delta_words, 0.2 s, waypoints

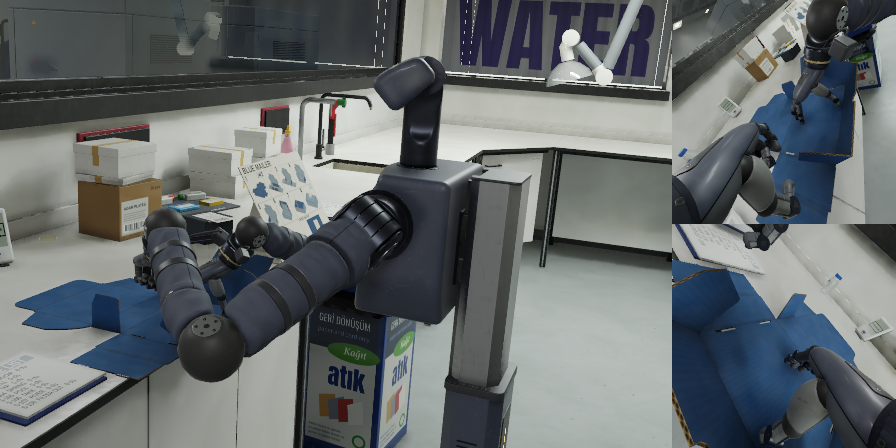R -267 607 1579, -2 100 -1, -99 -2 -11, 96, tips 16 -9 123, 21 105 124, 5 106 125, -12 107 121, -28 104 102. L -306 508 1396, -5 99 13, 33 14 -93, 28, tips 16 -17 107, 16 -77 107, 6 -44 75, -10 -40 66, -21 -39 60. Base. Camera 622, 1 23 97, 100 -6 0

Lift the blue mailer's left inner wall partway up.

R right 2 down 10 tipright 2 close 11t500502501m499493502r500499500l500500499 L right 11 down 25 near 34 tipaway 1 ccw 4 tipleft 1 open 1t500500500i500501500r500500500l500500500 B500500500
